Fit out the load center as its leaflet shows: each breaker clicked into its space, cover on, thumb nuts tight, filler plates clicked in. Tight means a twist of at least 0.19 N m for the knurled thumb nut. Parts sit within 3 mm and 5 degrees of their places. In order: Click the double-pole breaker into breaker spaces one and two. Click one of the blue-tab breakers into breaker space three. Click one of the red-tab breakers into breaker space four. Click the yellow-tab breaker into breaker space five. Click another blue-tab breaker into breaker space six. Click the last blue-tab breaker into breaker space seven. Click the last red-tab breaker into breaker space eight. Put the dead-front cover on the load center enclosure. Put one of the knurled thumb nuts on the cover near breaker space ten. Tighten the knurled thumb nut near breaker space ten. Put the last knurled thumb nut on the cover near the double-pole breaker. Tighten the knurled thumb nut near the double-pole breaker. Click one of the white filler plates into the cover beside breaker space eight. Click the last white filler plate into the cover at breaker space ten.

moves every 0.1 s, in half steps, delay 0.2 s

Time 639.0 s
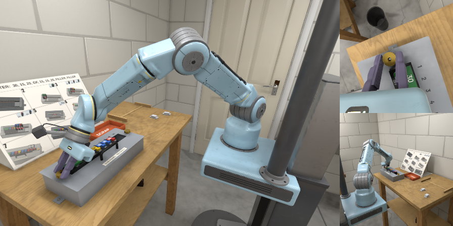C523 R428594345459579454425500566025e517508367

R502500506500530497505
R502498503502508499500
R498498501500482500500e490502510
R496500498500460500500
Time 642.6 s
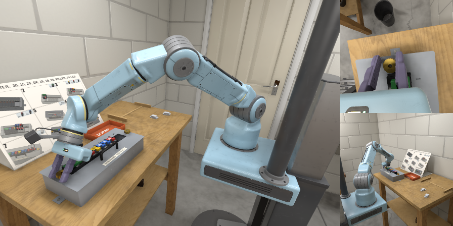C523 R427595343478579443407500536030e509513373

R500498510
R486500481
R483500463
R496500468
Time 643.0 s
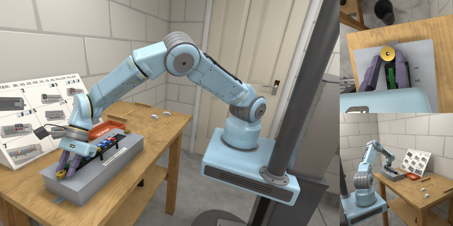C523 R427595345478579442407500536030e509512375

R512500489
R520498517
R524498537
R515498531
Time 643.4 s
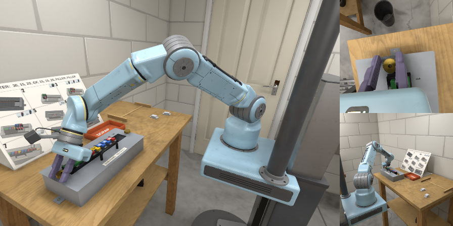C523 R427595343478579443407499536030e509512374

R500498510
R487498482e496518488
R483500463
R496502468
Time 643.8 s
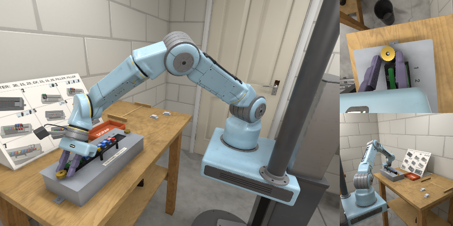C523 R427594345478579442407500536030e509512375

R511500487
R520498517
R523498535
R516498533
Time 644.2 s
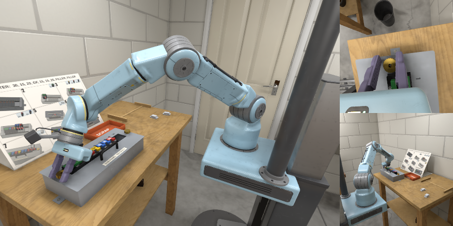C523 R427595343478579443407500536030e509513373

R501498512
R487498482
R484500465
R496502468
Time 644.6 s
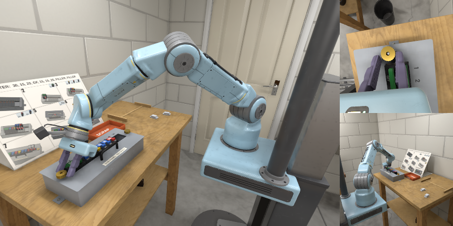C523 R427594345478579442407500536030e509512375

R511500487
R519498516
R526498536
R515498531
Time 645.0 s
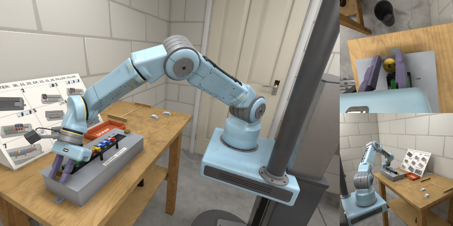C523 R427595343478579443407500536030e509513374

R501498514
hold
R498500504
hold
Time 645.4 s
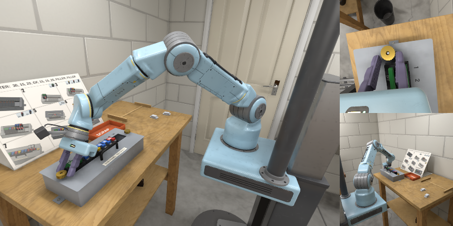C523 R428595347478579442407500536030e509511376

hold
R490500480
R482500461
R494502468
